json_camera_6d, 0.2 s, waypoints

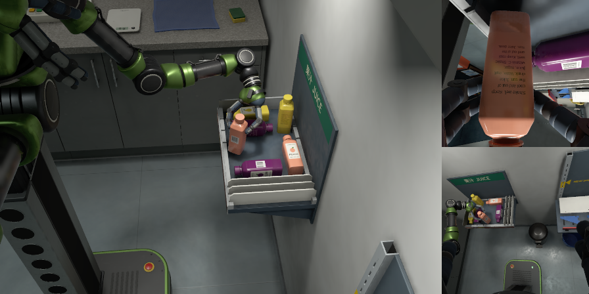R -233 -165 686, 61 33 72, 20 82 -54, 126, tips 0 -75 146, 12 74 147, -12 74 147. L 71 -64 1489, -32 95 0, 90 31 -30, 45, tips 0 23 144, 12 -39 146, -12 -38 146. Base. Camera 2090, 0 -69 -73
{"right": {"position": [-0.233, -0.165, 0.686], "rotation": [0.765, -0.472, -0.437, 0.198, 0.819, -0.538], "gripper": 0.126, "thumb": [0.000, -0.075, 0.146], "index": [0.012, 0.074, 0.147], "middle": [-0.012, 0.074, 0.147]}, "left": {"position": [0.071, -0.064, 1.489], "rotation": [0.284, 0.094, 0.954, 0.903, 0.309, -0.299], "gripper": 0.045, "thumb": [0.000, 0.023, 0.144], "index": [0.012, -0.039, 0.146], "middle": [-0.012, -0.038, 0.146]}, "base": [0.000, 0.000, 0.000]}

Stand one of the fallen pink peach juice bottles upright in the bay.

{"right": {"position": [-0.233, -0.165, 0.686], "rotation": [0.765, -0.473, -0.438, 0.199, 0.819, -0.538], "gripper": 0.126, "thumb": [0.000, -0.075, 0.146], "index": [0.012, 0.074, 0.147], "middle": [-0.012, 0.074, 0.147]}, "left": {"position": [0.070, -0.057, 1.496], "rotation": [0.316, 0.110, 0.942, 0.901, 0.275, -0.334], "gripper": 0.030, "thumb": [0.000, -0.001, 0.135], "index": [0.012, -0.018, 0.143], "middle": [-0.012, -0.017, 0.143]}, "base": [0.001, 0.000, -0.001]}
